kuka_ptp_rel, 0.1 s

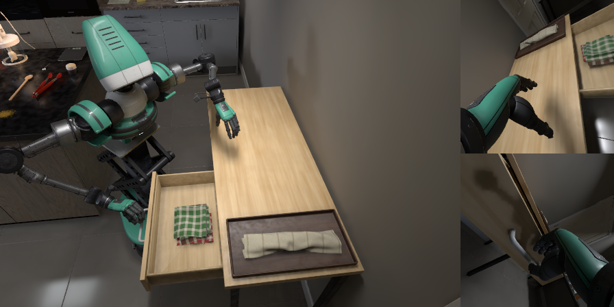R joints 76 108 -130 135 93 38 -62, 342 -318 795, 66 -10 -75, 66 55 51, 30, tips 15 24 124, 21 69 126, 4 69 125, -12 70 121, -28 72 109. L joints 97 77 -77 131 75 -66 36, 461 199 1001, 4 -1 -100, -93 36 -4, 96, tips 15 12 123, 21 -104 125, 4 -106 126, -13 -107 121, -28 -105 102. Torso joints 217. Base. Camera 1042 -656 1863, -38 60 -70, 84 54 0

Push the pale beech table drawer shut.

R: PTP_REL {A1 0.06, A2 -0.23, A3 -0.07, A4 -0.15, A5 0.13, A6 0.11, A7 -0.07}
R: GRIP(30.3)
